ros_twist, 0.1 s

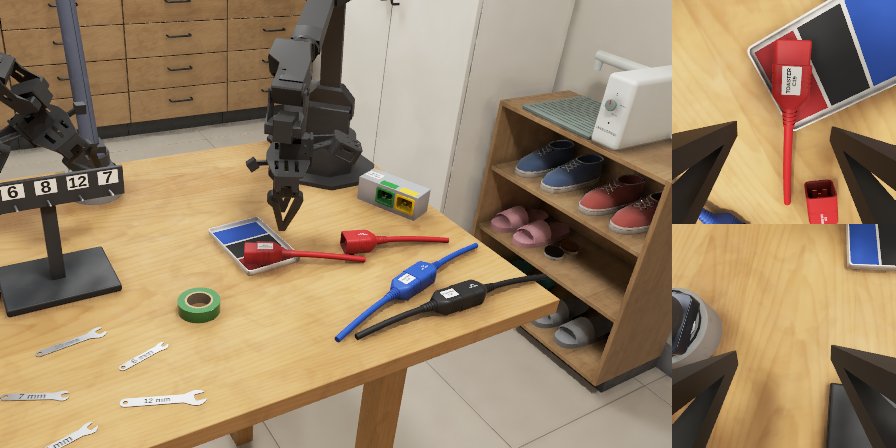R 151 -37 129, -10 53 -84, 98 19 0, 60. L 360 214 95, 3 0 -100, -89 45 -2, 60. Camera 1174 -227 619, -72 48 -50, 51 86 8

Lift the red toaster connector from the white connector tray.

right_twist: {linear: {x: 0.000, y: 0.000, z: 0.000}, angular: {x: 0.00, y: 0.00, z: 0.00}}
right_gripper: {position: 0.060}
left_twist: {linear: {x: -0.036, y: -0.036, z: -0.011}, angular: {x: 0.06, y: -0.07, z: -0.09}}
left_gripper: {position: 0.060}
